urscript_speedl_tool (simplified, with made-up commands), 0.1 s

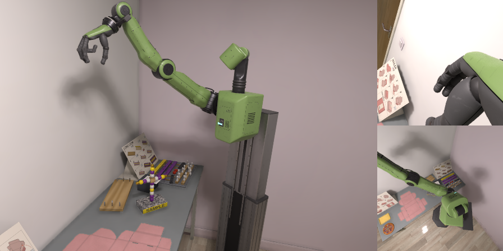R -358 10 907, -1 100 -7, -84 -5 -53, 42, tips 15 18 124, 24 74 126, 6 76 125, -10 40 66. Base. Camera 895, 2 26 96, 100 -6 0

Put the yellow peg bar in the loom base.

speedl(in_tool([-0.147, 0.058, 0.174, 0.07, 0.02, 0.28]), a=5)
rq_move(155)
set_thumb([0.000, 0.000, 0.000])
set_index([0.000, -0.014, 0.001])
set_middle([0.000, 0.000, 0.000])
set_ring([0.000, 0.000, 0.000])
set_base([0.000, 0.000, 0.00])
